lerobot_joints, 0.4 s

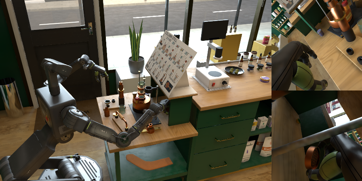R joints 55 40 -30 73 62 -43 -42, 713 -324 82, 64 -13 -76, 63 65 42, 35, tips 15 12 125, 15 79 125, 6 45 63, -10 43 56, -22 42 51. L joints 67 59 -36 116 81 -80 15, 469 215 173, 14 -10 -99, -80 57 -17, 41, tips 15 -9 124, 15 -85 125, 7 -44 74, -10 -40 66, -22 -40 59. Torso joints 191. Base. Camera -306 -1351 1074, 50 71 -50, 81 -58 -1
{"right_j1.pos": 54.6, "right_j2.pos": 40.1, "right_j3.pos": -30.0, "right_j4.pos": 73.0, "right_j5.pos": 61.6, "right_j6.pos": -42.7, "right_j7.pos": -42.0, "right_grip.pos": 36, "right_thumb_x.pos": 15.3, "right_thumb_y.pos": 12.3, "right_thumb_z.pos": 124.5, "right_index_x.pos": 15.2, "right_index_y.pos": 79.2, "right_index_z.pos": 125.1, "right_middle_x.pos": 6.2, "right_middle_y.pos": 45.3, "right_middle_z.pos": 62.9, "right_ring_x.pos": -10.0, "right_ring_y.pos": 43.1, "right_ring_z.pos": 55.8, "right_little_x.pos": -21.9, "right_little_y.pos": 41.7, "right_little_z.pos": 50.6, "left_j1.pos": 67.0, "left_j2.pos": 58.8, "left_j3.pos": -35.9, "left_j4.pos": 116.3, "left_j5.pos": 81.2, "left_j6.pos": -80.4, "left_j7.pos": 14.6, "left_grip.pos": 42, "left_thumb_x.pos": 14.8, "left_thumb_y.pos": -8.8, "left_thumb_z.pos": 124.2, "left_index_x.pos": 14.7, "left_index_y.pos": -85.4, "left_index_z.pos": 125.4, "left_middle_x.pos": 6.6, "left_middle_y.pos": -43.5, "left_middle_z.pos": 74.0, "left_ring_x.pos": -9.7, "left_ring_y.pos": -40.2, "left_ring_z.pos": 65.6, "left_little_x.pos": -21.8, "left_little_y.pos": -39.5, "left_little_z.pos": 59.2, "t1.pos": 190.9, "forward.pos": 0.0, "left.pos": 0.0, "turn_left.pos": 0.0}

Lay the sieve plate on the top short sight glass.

{"right_j1.pos": 53.4, "right_j2.pos": 40.9, "right_j3.pos": -27.3, "right_j4.pos": 75.7, "right_j5.pos": 63.1, "right_j6.pos": -46.4, "right_j7.pos": -32.2, "right_grip.pos": 20, "right_thumb_x.pos": 16.0, "right_thumb_y.pos": 33.8, "right_thumb_z.pos": 121.3, "right_index_x.pos": 17.1, "right_index_y.pos": 59.1, "right_index_z.pos": 121.4, "right_middle_x.pos": 6.3, "right_middle_y.pos": 45.4, "right_middle_z.pos": 62.9, "right_ring_x.pos": -10.1, "right_ring_y.pos": 43.4, "right_ring_z.pos": 55.6, "right_little_x.pos": -21.4, "right_little_y.pos": 41.4, "right_little_z.pos": 51.2, "left_j1.pos": 67.0, "left_j2.pos": 58.8, "left_j3.pos": -35.9, "left_j4.pos": 116.3, "left_j5.pos": 81.2, "left_j6.pos": -80.4, "left_j7.pos": 14.6, "left_grip.pos": 43, "left_thumb_x.pos": 15.0, "left_thumb_y.pos": -8.1, "left_thumb_z.pos": 124.2, "left_index_x.pos": 14.7, "left_index_y.pos": -85.9, "left_index_z.pos": 125.3, "left_middle_x.pos": 6.6, "left_middle_y.pos": -43.6, "left_middle_z.pos": 73.7, "left_ring_x.pos": -9.7, "left_ring_y.pos": -40.2, "left_ring_z.pos": 65.4, "left_little_x.pos": -21.6, "left_little_y.pos": -39.5, "left_little_z.pos": 59.3, "t1.pos": 190.9, "forward.pos": -0.1, "left.pos": 0.1, "turn_left.pos": 0.0}
